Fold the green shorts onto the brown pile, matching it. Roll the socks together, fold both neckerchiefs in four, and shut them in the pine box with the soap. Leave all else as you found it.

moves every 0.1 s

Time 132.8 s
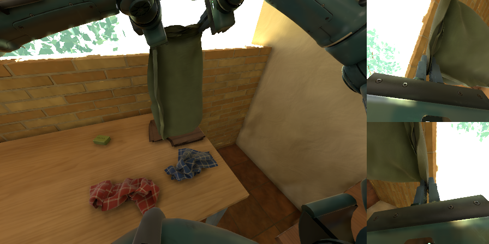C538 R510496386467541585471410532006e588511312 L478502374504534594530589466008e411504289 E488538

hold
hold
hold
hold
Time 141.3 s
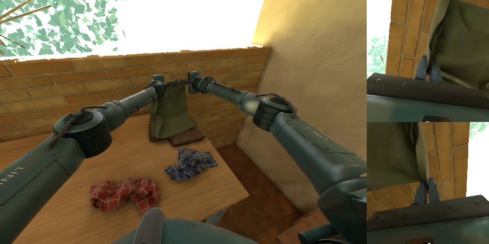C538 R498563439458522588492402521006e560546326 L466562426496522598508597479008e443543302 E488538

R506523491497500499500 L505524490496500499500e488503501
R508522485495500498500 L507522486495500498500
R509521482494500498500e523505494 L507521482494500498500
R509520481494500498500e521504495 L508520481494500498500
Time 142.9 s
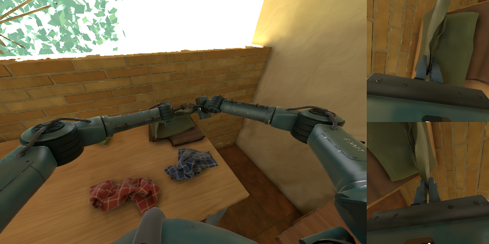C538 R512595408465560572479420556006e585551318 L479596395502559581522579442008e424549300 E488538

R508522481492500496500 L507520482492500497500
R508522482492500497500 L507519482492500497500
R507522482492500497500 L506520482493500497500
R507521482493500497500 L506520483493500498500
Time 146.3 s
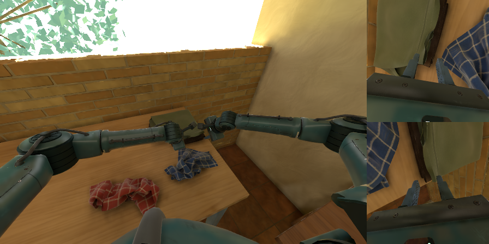C538 R524612377472580553471441575040e601550308 L492612365509578562529557423039e420554298 E488538

hold
hold
hold
hold
hold
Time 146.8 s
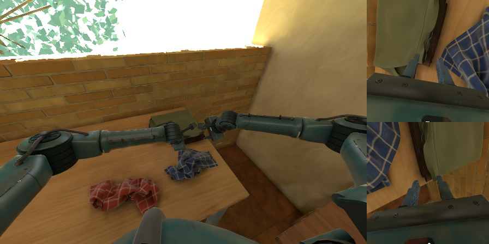C538 R524612377472581552471441576040e601550308 L492612364509578562529557423039e420554298 E488538

R504496497499500500500 L494496497498499501500
R509490494498500499500 L486492494497499501500
R516482490497500499500 L477486489496498502500
R521477487496500499500 L470483485495497503500
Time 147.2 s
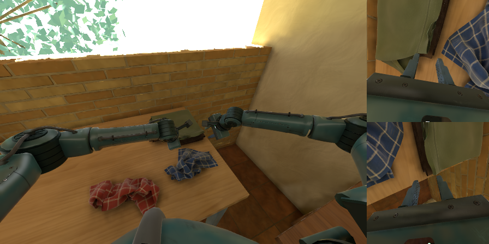C538 R529606373473583549471444578040e604548305 L484607360506581558530554421039e415552297 E488538

R523475485495499499500 L467480483494497504500e474481493
R524475485494499498500 L466480483493497503500e474479492
R524476485494500498500 L465480484493497503500
R523476485495500499500 L465480484493496504500
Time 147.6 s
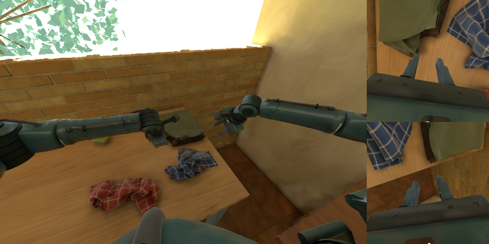C538 R540595367475587542469451582040e612542298 L470598353500586550531548418039e404544294 E488538

R523475485495500499500 L466479483494496504500
R523476486495500498500 L468481483494497503500
R518481489496500499500 L474485487495498502500
R512488493497500499500 L482490491496498502500
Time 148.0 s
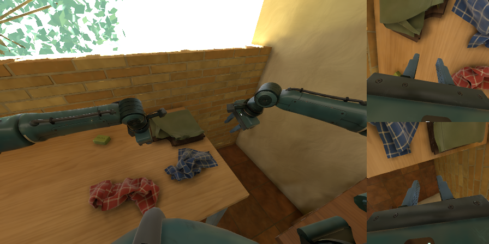C538 R548586362476590537468457584040e617539291 L457591347494590544533543416039e395538288 E488538

R506494497 L491495496
R502498499
hold
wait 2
L500500500 B500501500
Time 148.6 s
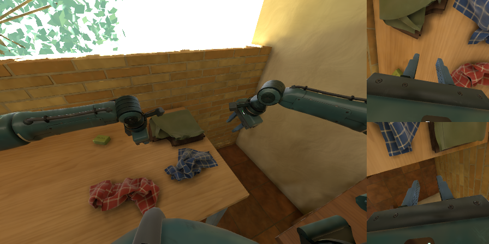C538 R549585361477590536468458585040e617538290 L456590346493590543533542415039e393537287 E488538

B500503500
B500505501
B500506501
B500507501
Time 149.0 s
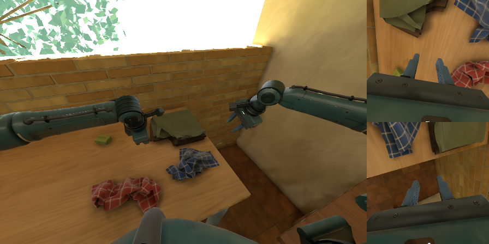C538 R549585361477590536468458585040e617539290 L456590346493590543533542415039e393537287 E488538

B499509501
B499510501
B499512501
B500513502
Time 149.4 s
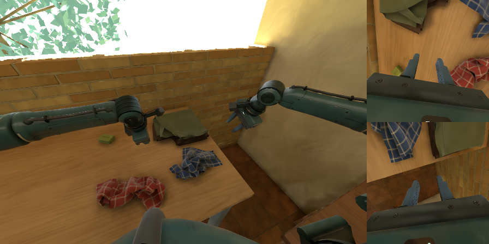C538 R549585361477590536468458585040e617539290 L456590346493590543533542416039e393537288 E488538

B500514502
B499515502
B499517502
B499519502
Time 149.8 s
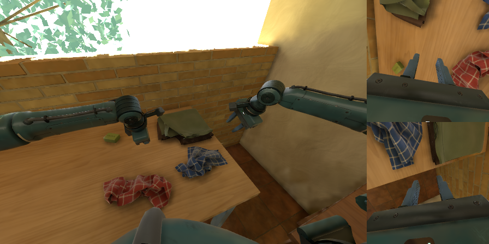C538 R549585361477590536468458585040e617539290 L456590346493590543533542416039e393537287 E488538

B499520502
B499521503
B499522503
B499524503
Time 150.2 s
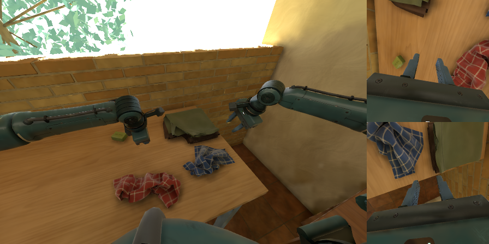C538 R549585361477590536468458585040e617539290 L456590346493590543533542416039e393537287 E488538

B499525503
B499526503
B499527503
B499528503
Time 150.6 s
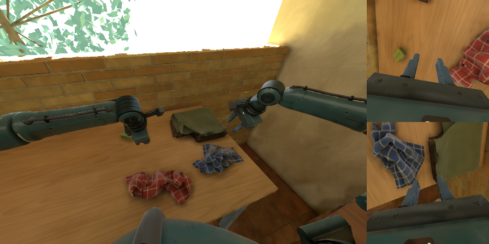C538 R549585361477590536468458585040e617539290 L456590346493590543533542415039e393537287 E488538

B499529504
B499530504
B499531504
B498532504
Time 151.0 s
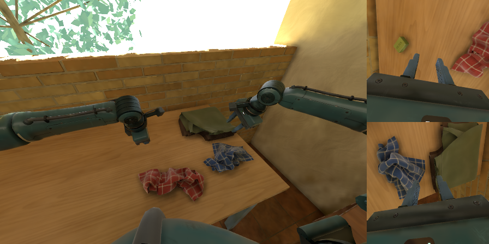C538 R549585361477590536468458585040e617539290 L456590346493590543533542415039e393537287 E488538

B498533504
B498534504
B499535504
B499536504
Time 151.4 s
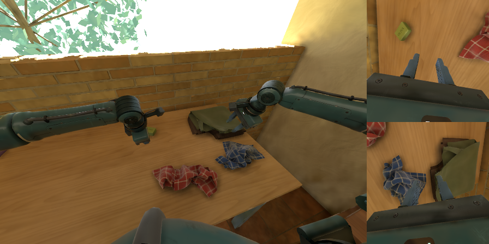C538 R549585361477590536468458585040e617539290 L456590346493590543533542416039e393537287 E488538

B499537504
B498537505
B498538505
B498538505
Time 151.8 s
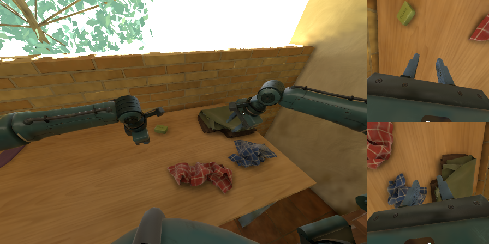C538 R549585361477590536468458585040e617539290 L456590346493590543533542415039e393537287 E488538

B498539504
B498539504
B498540505
B498540505
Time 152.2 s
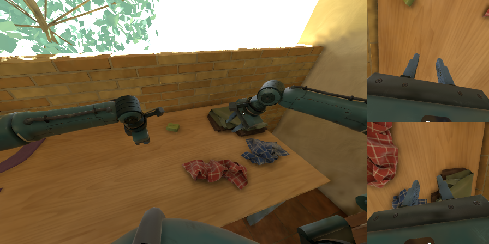C538 R549585361477590536468458585040e617539290 L456590346493590543533542416039e393537287 E488538

B498541505
B499541505
B499541505
B498542505
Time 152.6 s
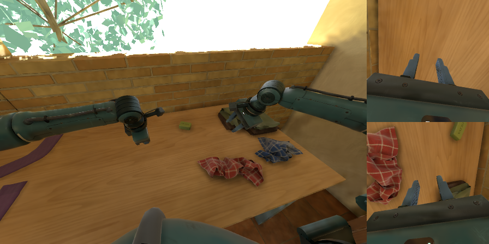C538 R549585361477590536468458585040e617539290 L456590346493590543533542415039e393537287 E488538

B498542505
B498542505
B498542505
B498542505
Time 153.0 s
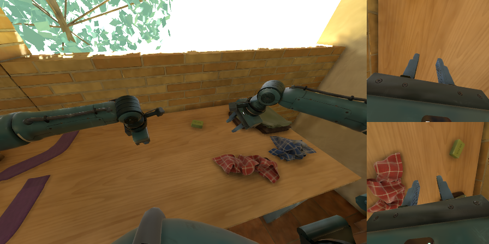C538 R549585361477590536468458585040e617538290 L456590346493590543533542415039e393537287 E488538

B498541505
B498541505
B498541505
B498541505
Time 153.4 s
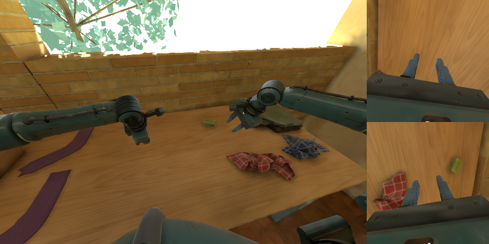C538 R549585361477590536468458585040e617538290 L456590346493590543533542415039e393537287 E488538

B498541505
B498541505
B498540505
B498540505
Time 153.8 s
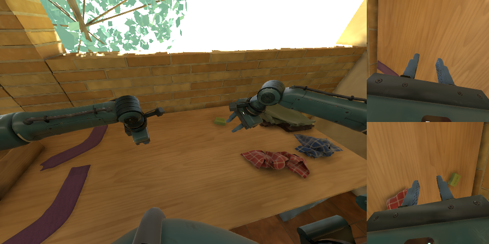C538 R549585361477590536468458585040e618539290 L456590346493590543533542415039e393537287 E488538

B499539505
B499539505
B498538505
B498538504
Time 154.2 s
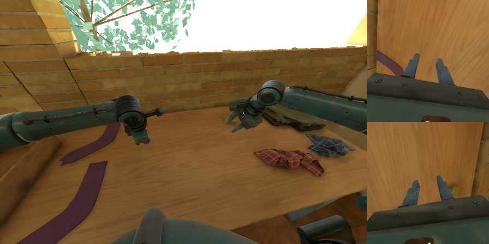C538 R549585361477590536468458585040e617538290 L456590346493590543533542415039e393537287 E488538

B498537504
B498536504
B498535505
B499535505
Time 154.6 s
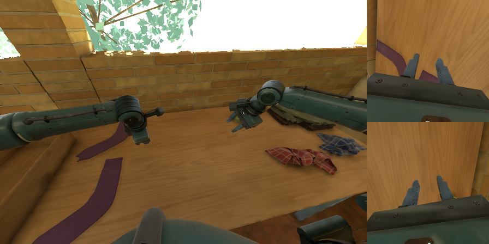C538 R549585361477590536468458585040e617539290 L456590346493590543533542415039e393537287 E488538

B499534504
B499533504
B498532504
B498531504
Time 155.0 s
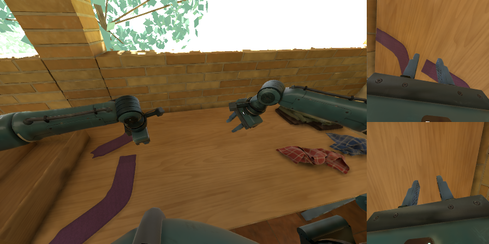C538 R549585361477590536468458585040e617539290 L456590346493590543533542415039e393537287 E488538

B499530503
B499529503
B499528503
B499527504
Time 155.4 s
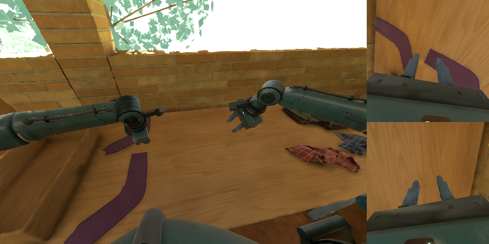C538 R549585361477590536468458585040e617538290 L456590346493590543533542415039e393537287 E488538

B499526504
B499525503
B499523502
B499522502
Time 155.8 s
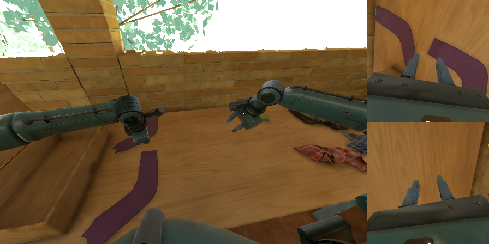C538 R549585361477590536468458585040e618539290 L456590346493590543533542415039e393537287 E488538

B499521503
B499520503
B499518502
B499516502
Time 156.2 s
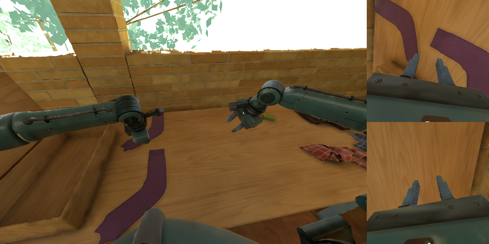C538 R549585361477590536468458585040e618539290 L456590346493590543533542416039e394537287 E488538

B499515502
B500514502
B500513501
B500512501
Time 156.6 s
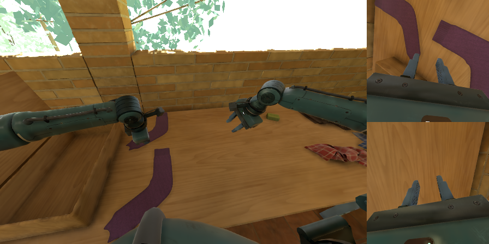C538 R549585361477590536468458585040e618539290 L456590346493590543533542415039e393537287 E488538

B499510501
B499508501
B500507501
B500506501
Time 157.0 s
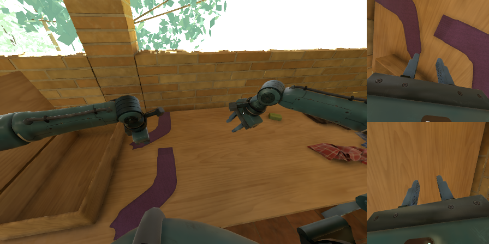C538 R549585361477590536468458585040e617539290 L456590346493590543533542416039e393537288 E488538

B500504501
hold
hold
hold
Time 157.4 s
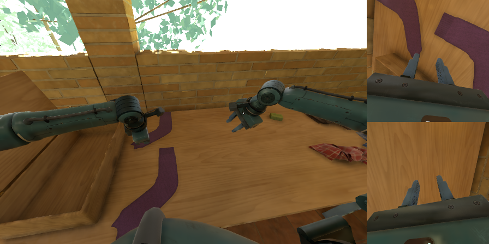C538 R549585361477590536468458585040e617539290 L456590346493590543533542415039e393537287 E488538

hold
hold
E506504
E527516
E552531
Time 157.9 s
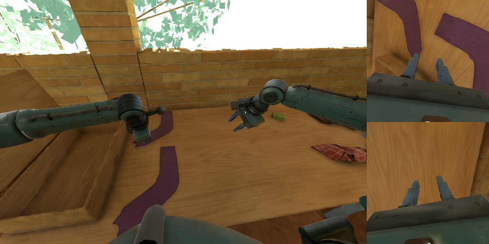C539 R553585360478590537470458586040e619538286 L459590348494590543530542415039e395537291 E490539

E566539
E559535
hold
hold
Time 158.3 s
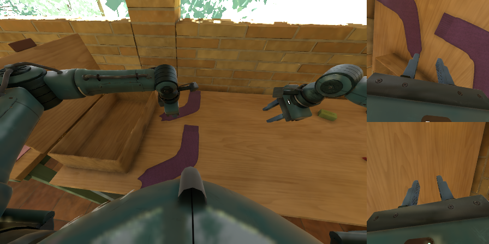C547 R582583344488590541492458590040e629536257 L488588355505590543509542410039e412535315 E504547

hold
hold
hold
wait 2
R498500502500502501500 L499500502
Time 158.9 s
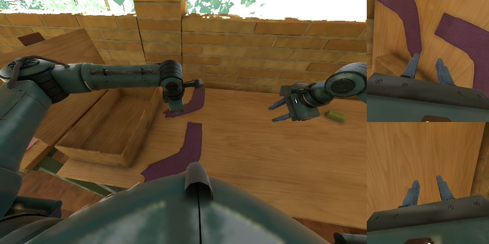C548 R584582343488590541494458590040e629536255 L491587356506590543507542410039e414534317 E505548

R495500504499505502500 L498500504499499500500
R491501506498507504500 L497501506498498500500
R488501508498510505500 L497501507497497501500
R486502511498512506500 L497502509497497501500
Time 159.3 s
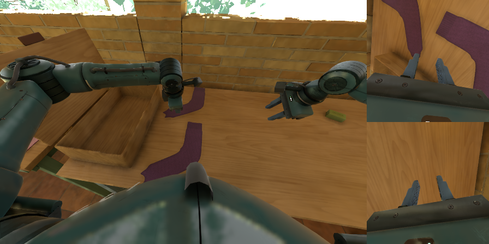C548 R581583345488591541505460591040e628536259 L490588358504591540509540409039e414535318 E505548

R483503513498514507500 L496502510496496500500
R481504515497514507500 L495504511496496500500
R481504516497514507500 L495504511496496501500
R480505516498515508500 L496505511497496501500
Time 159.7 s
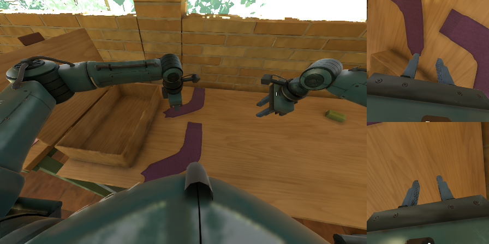C548 R573584351487591539528465589040e624537268 L488589362501594535514535407039e416535318 E505548

R480506517498515508500 L496505511497496501500
R479506518498514507500 L496505510496497501500
R479506518497514507500 L497505510496497501503
R479507519497514507500 L497506510497496500500
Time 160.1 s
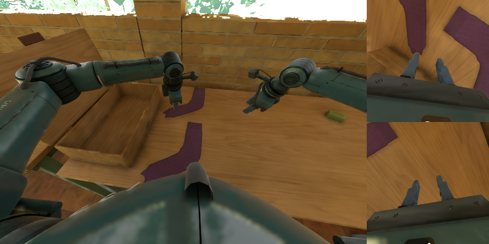C548 R564587358485591539551473582040e619539277 L486591367498595530518530406042e419536319 E505548

R478508520498515507500e485502521 L497507510497496500500
R477509520498515507500e482502523 L497507510496496501500
R477509520498514508500 L497508510496496501500
R477510521498514508500 L497508510497496501500
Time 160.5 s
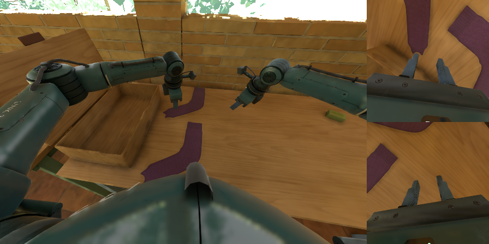C548 R554591367483591539570483570040e611540287 L485594371496597524524524406042e423538320 E505548

R477510522498514507500 L497508510497497501500
R476510522499513506500 L497508510497497501500
R475511523501511506500 L497509510497496500500
R474513525502509505500 L498512509497496500500
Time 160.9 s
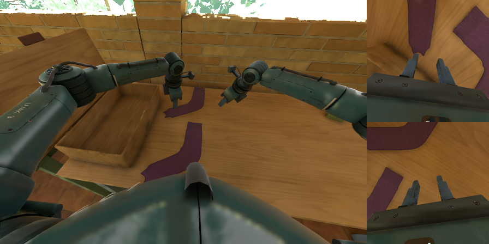C548 R544595377482590540583492555040e601544296 L484598376494598519529520406042e427540321 E505548

R474515526503507504500 L498514509497497501500
R473518527504507504500 L498516510497497501500
R472521529504507504500e468512515 L498518510497497501500
R471523530504507504500e463511516 L498521509498497500500
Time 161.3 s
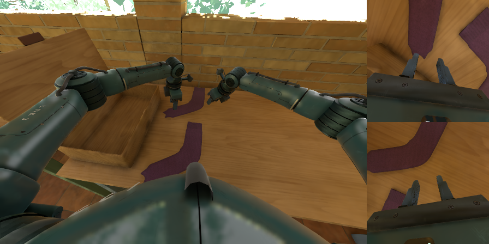C548 R532603388481587546589496545040e588549303 L483605380492599514533516407042e433543321 E505548

R471524531504507504500 L498521509498497500500
R474523529504506504500 L498520508498498501500
R477520525504505503500 L499517507498498501500
R483514519503504502500 L500513505
